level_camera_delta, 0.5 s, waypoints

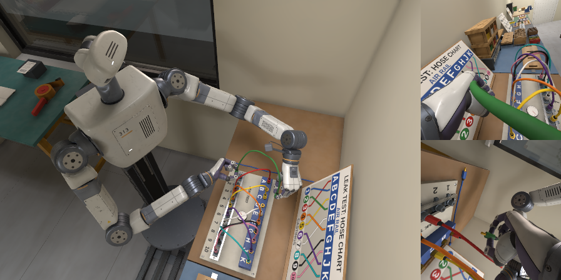R 38 1040 581, 96 28 -3, 3 0 100, 2, tips 18 35 106, 21 57 108, 7 46 62, -10 43 56, -22 42 50. L 174 998 451, -36 92 -16, -22 9 97, 2, tips 14 -33 124, 16 -57 125, 7 -45 63, -10 -43 56, -22 -42 51. Base. Camera 1203, -7 81 58, 100 8 0

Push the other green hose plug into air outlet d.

R500500500500500500498t502513493i499487492m500500500r500500500l501499501 L500500500500500500498t502483495i503517493m500500500r500501500l500500500
